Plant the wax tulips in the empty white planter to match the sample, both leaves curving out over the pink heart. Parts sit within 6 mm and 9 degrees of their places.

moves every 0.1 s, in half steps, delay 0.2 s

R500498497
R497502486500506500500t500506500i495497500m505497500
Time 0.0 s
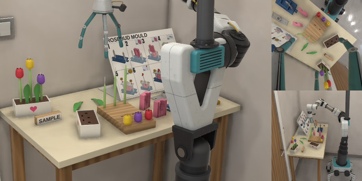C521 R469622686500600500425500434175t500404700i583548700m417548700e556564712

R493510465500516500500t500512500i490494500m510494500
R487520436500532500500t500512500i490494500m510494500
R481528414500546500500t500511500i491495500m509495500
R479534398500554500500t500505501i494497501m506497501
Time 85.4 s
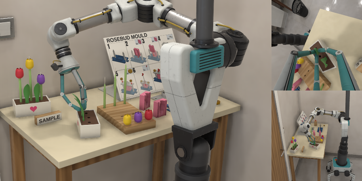C521 R453670648536585462454551573004t500494698i511505699m493504700e513580690

R501498499500502500500t500485501m488507500
Ri504503501
R500498497501502499500
R500498497501502499500t500499500i499499500
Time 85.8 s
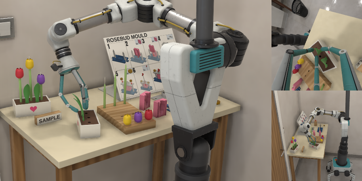C521 R453670648536585462455551573033t500479699i522513699m481511700e513580690

hold
R500494494
R501472482499498501500e500484494
R503448463497494503500e500468489
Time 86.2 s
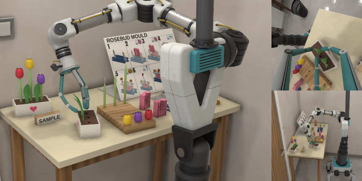C521 R453670648536585462457551574037t500476699i522512699m478512700e513580690

R502432452
R504432450
R503454466500498500500
R501476482
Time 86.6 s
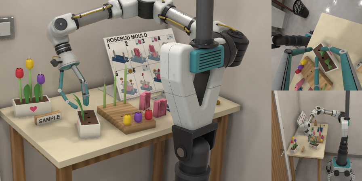C521 R453663643536585462454552572037t500476699i522512699m478512700e513575688

hold
hold
hold
R500494497
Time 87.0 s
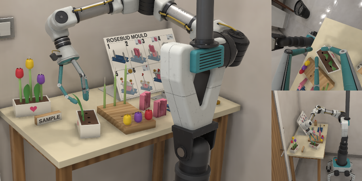C521 R453658639536585462454552572037t500476699i522512699m478512700e513572687

R500488497e501512507
R500476497
R500466497e506520517
R500454497501500501500e509510514
R500444497e509502511
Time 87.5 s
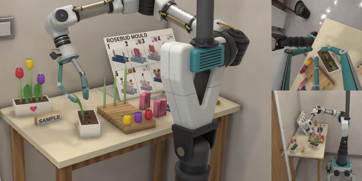C521 R453656639536585462454552572037t500476699i522512699m478512700e514573688

R500434497e506488503
R500440497e504486499
R500442497e501480499
R500446497e501476496
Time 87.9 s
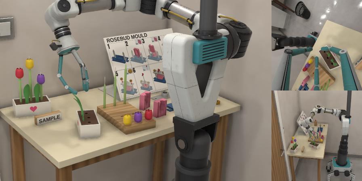C521 R453647639536586463453551572037t500476699i522512699m478512700e516572690

R500442497e500472494
R500450497e497472494
R500450497e499472496
R500448497e501470496
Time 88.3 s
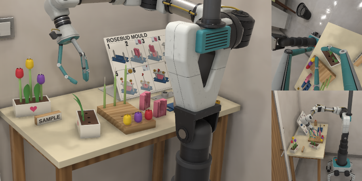C521 R453637639536586463453551572037t500476699i522512699m478512700e516568689

R500444497e499468496
R500444497e499468496
R500450497e499468496
R501454496e497474497
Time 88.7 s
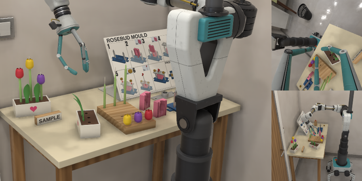C521 R453628639536585462453551572037t500476699i522512699m478512700e517563689

R500454497e497474497
R500450497e497470497
R500448497e497466497
R499446496e497464497
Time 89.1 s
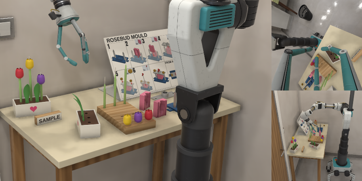C521 R453620639536586463453551572037t500476699i522512699m478512700e517557688

R500444497e497466497
R501448496e497464497
R500460497e499478499
R500460497e496478499
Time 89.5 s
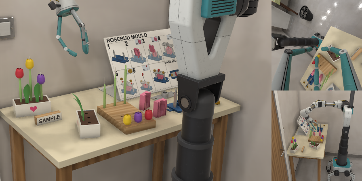C521 R453611639536585462453551572037t500476699i522512699m478512700e517551688

R500454497e496478499
R501452496
R501466496
hold
